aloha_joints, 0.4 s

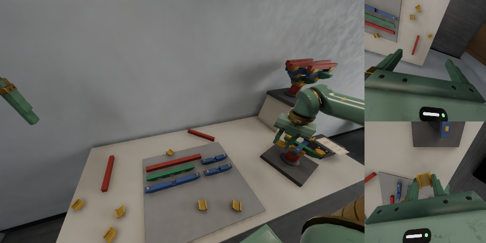R joints 91 104 -89 108 -123 105 38, 301 -561 208, 0 0 -100, -92 -38 0, 31. L joints 142 41 -116 90 163 -119 84, 471 249 440, 0 0 -100, 0 100 0, 110. Torso joints 350. Base. Head -23 38. Camera 141 -34 599, 73 -31 -62, -39 -92 0
[2.470, 0.716, -2.019, 1.572, 2.847, -2.078, 1.462, 1.00, 1.594, 1.815, -1.545, 1.883, -2.142, 1.829, 0.671, 0.28, 0.350, 0.000, 0.000, 0.000, -0.400, 0.662]

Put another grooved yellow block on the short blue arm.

[2.470, 0.716, -2.019, 1.572, 2.847, -2.079, 1.462, 1.00, 1.554, 1.854, -1.594, 1.622, -2.065, 1.711, 0.635, 0.19, 0.350, 0.000, 0.000, 0.000, -0.400, 0.662]
